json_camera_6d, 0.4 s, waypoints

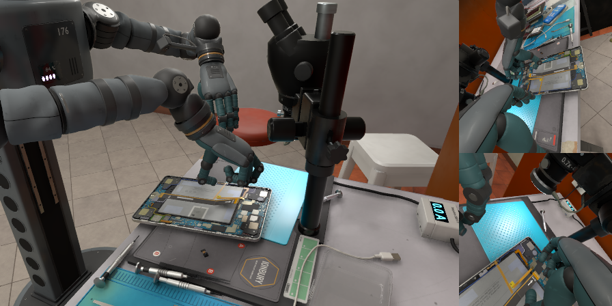R -1 65 631, -5 89 46, 100 1 10, 30, tips 16 16 107, 16 78 107, 6 44 74, -10 40 66, -21 39 60. L -43 -66 763, -2 87 48, -27 -47 84, 96, tips 15 12 123, 21 -106 124, 4 -106 125, -13 -107 122, -28 -104 102. Camera 415, 2 -88 -48
{"right": {"position": [-0.001, 0.065, 0.631], "rotation": [-0.079, -0.463, 0.883, 0.995, 0.012, 0.095], "gripper": 0.030, "thumb": [0.016, 0.016, 0.107], "index": [0.016, 0.078, 0.107], "middle": [0.006, 0.044, 0.074], "ring": [-0.010, 0.040, 0.066], "little": [-0.021, 0.039, 0.060]}, "left": {"position": [-0.043, -0.066, 0.763], "rotation": [-0.964, 0.112, -0.242, -0.266, -0.471, 0.841], "gripper": 0.096, "thumb": [0.015, 0.012, 0.123], "index": [0.021, -0.106, 0.124], "middle": [0.004, -0.106, 0.125], "ring": [-0.013, -0.107, 0.122], "little": [-0.028, -0.104, 0.102]}}

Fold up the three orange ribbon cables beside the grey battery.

{"right": {"position": [0.003, 0.070, 0.635], "rotation": [-0.093, -0.464, 0.881, 0.994, 0.004, 0.108], "gripper": 0.030, "thumb": [0.016, 0.016, 0.107], "index": [0.015, 0.079, 0.107], "middle": [0.007, 0.044, 0.074], "ring": [-0.010, 0.040, 0.066], "little": [-0.021, 0.039, 0.060]}, "left": {"position": [-0.059, -0.031, 0.762], "rotation": [-0.996, 0.029, -0.083, -0.087, -0.478, 0.874], "gripper": 0.096, "thumb": [0.015, 0.012, 0.123], "index": [0.021, -0.106, 0.124], "middle": [0.004, -0.106, 0.125], "ring": [-0.013, -0.107, 0.122], "little": [-0.028, -0.104, 0.102]}}
